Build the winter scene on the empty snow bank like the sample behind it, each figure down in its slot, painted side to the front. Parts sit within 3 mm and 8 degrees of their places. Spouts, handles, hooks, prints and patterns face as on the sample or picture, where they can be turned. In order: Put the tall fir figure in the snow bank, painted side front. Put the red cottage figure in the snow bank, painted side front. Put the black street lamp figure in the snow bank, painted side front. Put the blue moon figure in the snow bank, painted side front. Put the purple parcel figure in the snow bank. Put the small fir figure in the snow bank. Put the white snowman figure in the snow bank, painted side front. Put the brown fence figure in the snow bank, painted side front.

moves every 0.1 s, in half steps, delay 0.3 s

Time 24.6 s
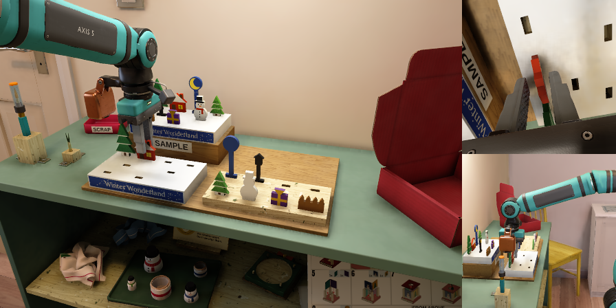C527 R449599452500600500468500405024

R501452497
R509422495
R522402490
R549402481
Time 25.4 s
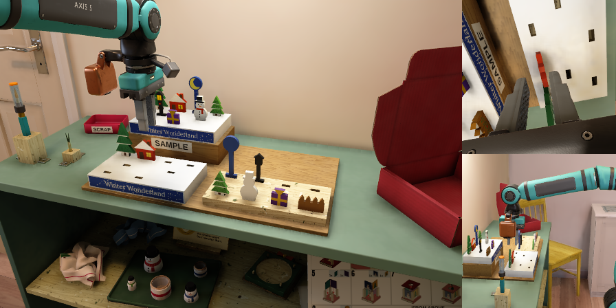C527 R453582450500600500468500405024

R625490458
R624500456
R624510456
R624518456
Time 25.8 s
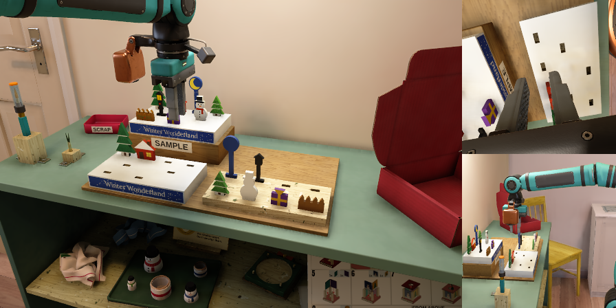C527 R473575444500600501468500405024

R622526456
R619536458
R611544460
R587548469
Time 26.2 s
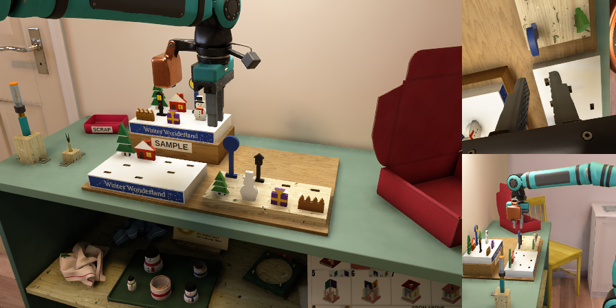C527 R494577437499600501468500405024

R558544478
R530530488
hold
hold
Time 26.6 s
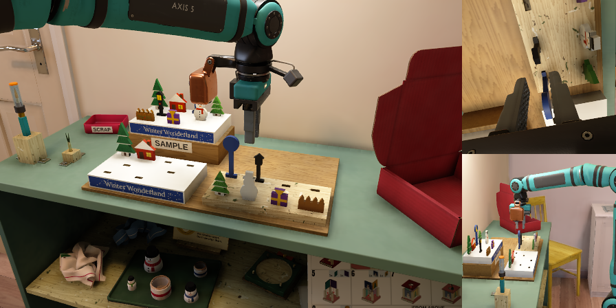C527 R513585431500600500468500405024

R499500498500500500500
hold
hold
R497508499
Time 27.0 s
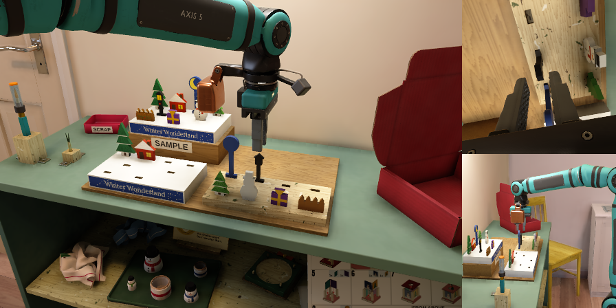C527 R514587430500600500468500405024

R496520499
R496536499
R497542499
R499538498
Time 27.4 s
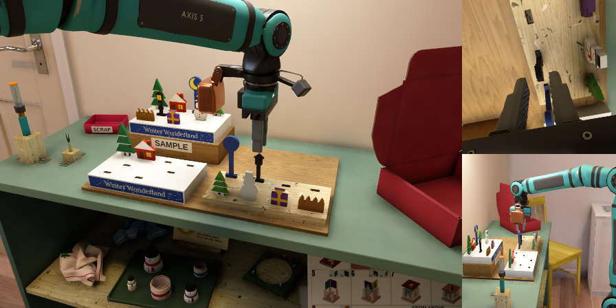C527 R514588430500600500468500405024

R499530496
R499518496
R497510499
hold
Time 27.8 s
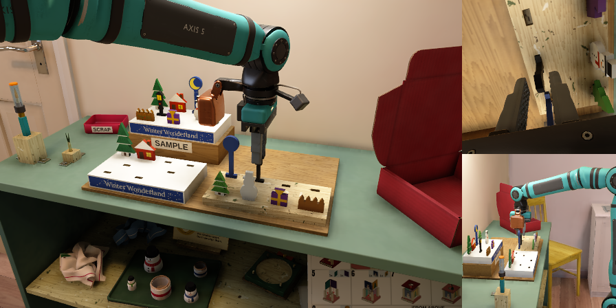C527 R514595430500600500468500405024

hold
hold
R499496496500500500476
hold
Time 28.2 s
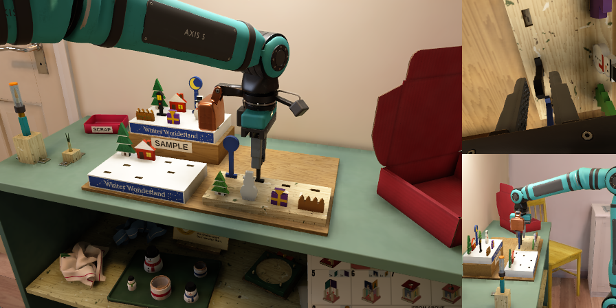C527 R514598430500600500468500405024

hold
hold
hold
hold
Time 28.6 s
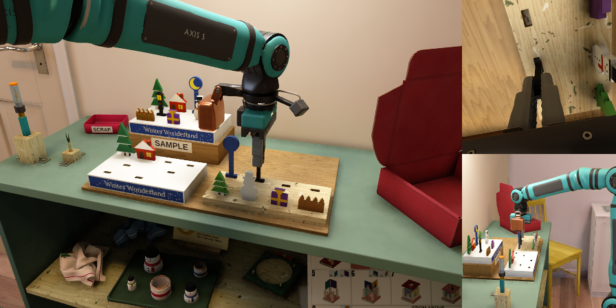C527 R514597430500600500468500405007

R497480499
R497456499
R497420499
R497392499
R489374499500512500500
R477370501500528500500
R451386506500558500500
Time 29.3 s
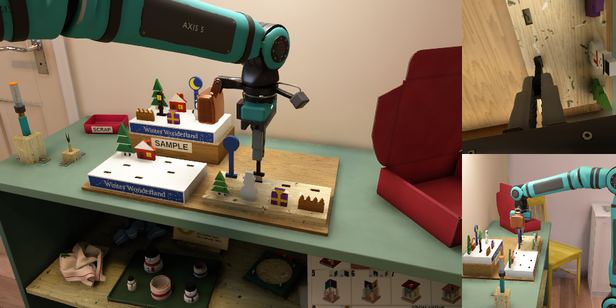C527 R514592430500600500468500405007

R427410512500584500500
R407442516500606500500
R399468516500616500500
R398488518500620500500
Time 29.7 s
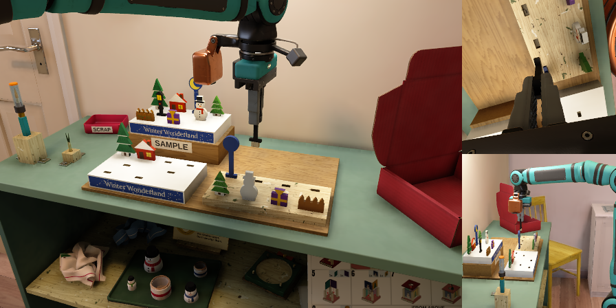C527 R509569431500600500449500414007

R398500517500618500500
R401510516500618500500
R400514515502618501500
R400520515502618500500
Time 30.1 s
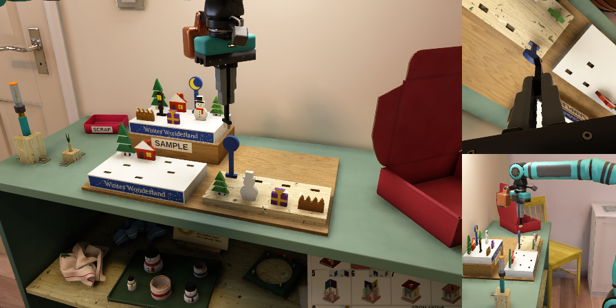C527 R495564434500600500410500456007

R401524517502616500500
R401530516500616500500
R402532515500618500500
R400536515501618502500
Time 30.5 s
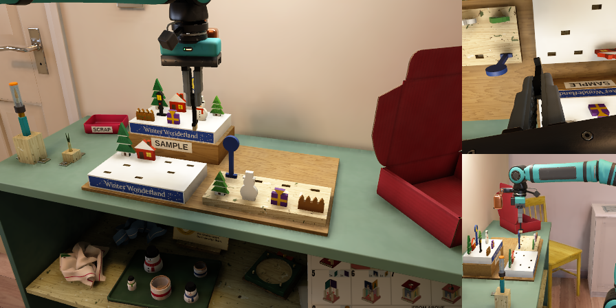C527 R478566437500600500403500524007

R400540517501618501500
R401544516502616501500
R401550515500618500500
R410552514500608500500
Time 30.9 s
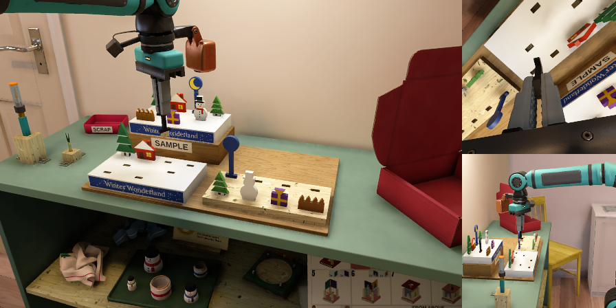C527 R462572440500600500440501580007

R426550513500590502500
R448544508500562502500
R472536503500534502500
R487526499
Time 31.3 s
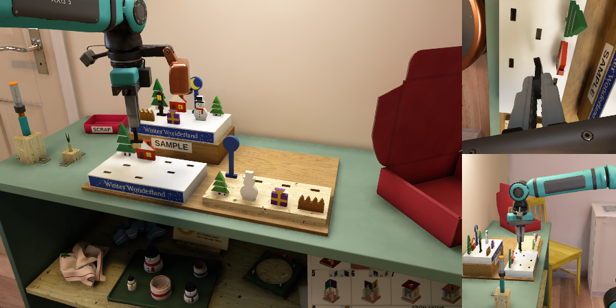C527 R443582443501600500511500599007

hold
hold
hold
R503498497
